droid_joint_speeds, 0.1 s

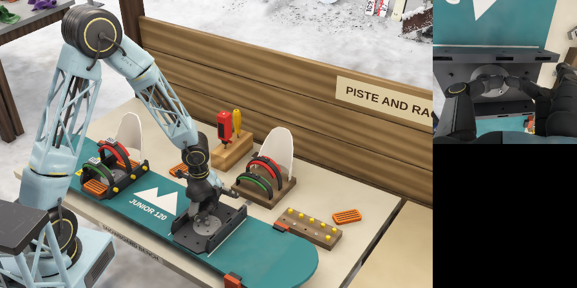R joints 17 27 -19 132 33 19 -47, 477 -266 77, 10 -3 -99, 95 -30 10, 1, tips 0 -14 157, 30 108 169, 0 10 161, -30 113 167. Torso joints 545. Base. Camera -652 -810 1239, 75 33 -58, 36 -93 -6

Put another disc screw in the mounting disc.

[0.02, -0.01, 0.02, 0.03, 0.01, -0.02, -0.02, 1.00, 0.000, 0.000, 0.000, 0.000, 0.000, 0.000, 0.000, 0.000, 0.000, 0.000, 0.000, 0.000, 0.000, 0.000, 0.000, 0.00]
